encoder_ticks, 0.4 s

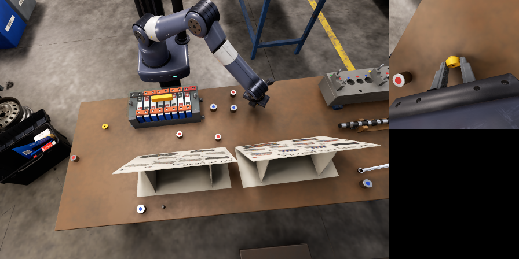R joints -49 67 57 27 60 -107, 373 501 884, -31 24 -92, 62 79 0, 27. Torso joints 578. Base. Camera 925 194 1756, -44 -2 -90, 8 99 -7
1485,2810,2696,2354,2730,831,27,578,0,0,2048

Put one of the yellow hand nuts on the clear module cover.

1410,2786,2698,2129,2703,1028,0,578,0,0,2048
